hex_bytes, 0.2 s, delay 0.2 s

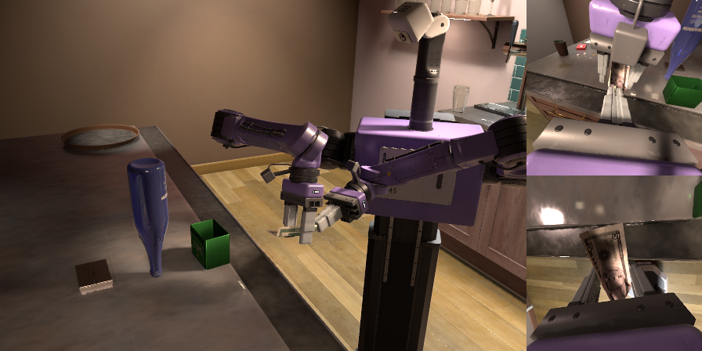R 78 517 939, -10 96 -26, -54 17 82, 50. L 131 510 978, -72 27 -63, -62 15 77, 2. Camera 663, 0 37 93, 100 0 0

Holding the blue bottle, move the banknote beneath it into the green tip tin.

8008008008008008008CA800800800800800800F58
